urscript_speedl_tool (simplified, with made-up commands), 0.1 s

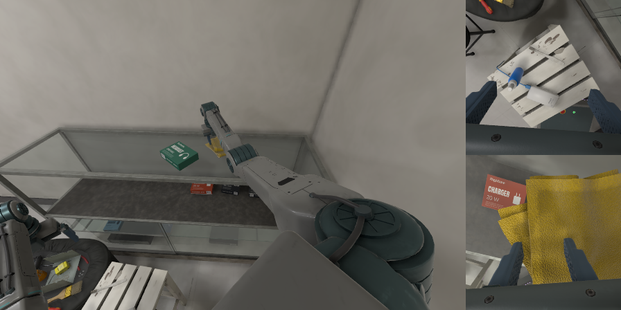R -102 540 808, 6 98 18, 94 -11 32, 48. L -624 626 251, 0 100 0, 75 0 67, 110. Camera 1617, 0 62 78, 100 0 0

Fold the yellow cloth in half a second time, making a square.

right: speedl(in_tool([-0.005, 0.003, 0.050, 0.10, -0.03, 0.13]), a=5)
right: rq_move(143)
left: speedl(in_tool([0.000, 0.000, 0.000, 0.00, 0.00, 0.00]), a=5)
left: rq_move(0)
